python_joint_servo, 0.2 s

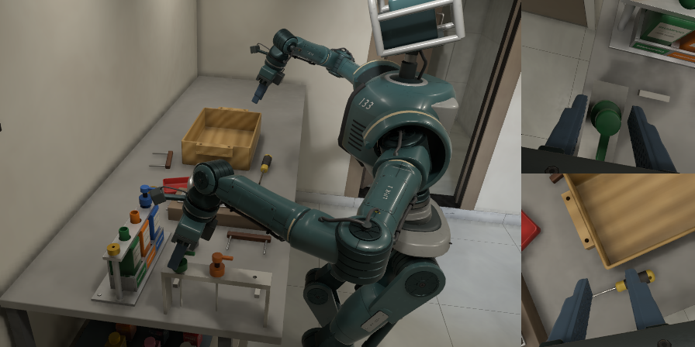R joints 81 75 -59 125 -99 98 58, 417 -334 275, 37 -8 -93, -21 -98 0, 35. L joints 68 71 -68 106 -108 76 34, 498 369 155, 36 0 -93, 0 -100 -1, 42. Torso joints 393. Base. Camera 279 1076 748, 7 -88 -47, -99 -11 6
right.servo_j([1.421, 1.308, -1.038, 2.173, -1.724, 1.717, 1.016])
right.gripper.move(0.035)
left.servo_j([1.193, 1.243, -1.179, 1.852, -1.886, 1.328, 0.597])
left.gripper.move(0.042)
torso.move(0.393)
base.move(0.000, 0.000, 0.000)

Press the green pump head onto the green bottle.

left.servo_j([1.192, 1.243, -1.179, 1.853, -1.887, 1.327, 0.597])
